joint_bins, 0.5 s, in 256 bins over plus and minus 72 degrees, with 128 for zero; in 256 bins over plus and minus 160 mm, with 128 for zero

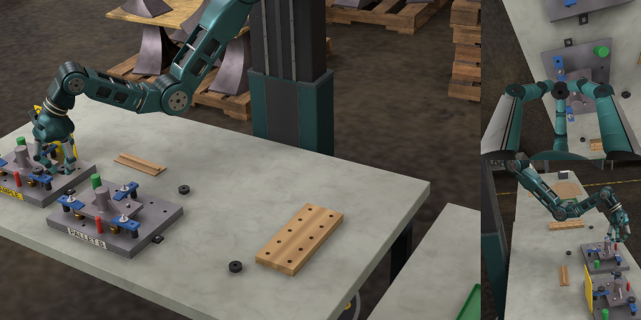R joints 27 37 86 -9 -84 -169, 551 -264 168, 0 0 -100, -75 66 0, 26, tips 0 -22 151, 18 10 151, -18 11 151. Torso joints 751. Base. Camera 1514 1020 1080, -68 -51 -52, -56 82 -8

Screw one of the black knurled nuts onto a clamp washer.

128 128 128 128 127 128 19 128 128 128 128 128 128 128 128 128 105 128 128 128
